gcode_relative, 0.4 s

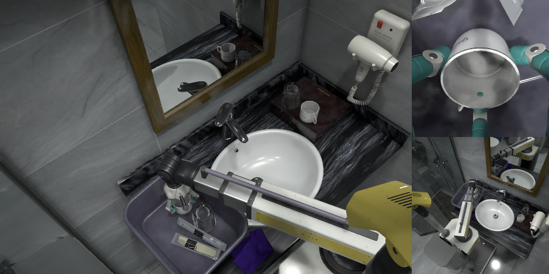R 573 255 53, 0 -1 -100, 71 71 -1, 65, tips 0 -40 146, 35 20 146, -35 20 146. Camera -29 465 1256, 52 -31 -80, -61 -78 -9

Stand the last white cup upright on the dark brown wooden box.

G91 G1 X0.2 Y0.1 Z38.7 A0.0 B0.0 C0.0 S49.9
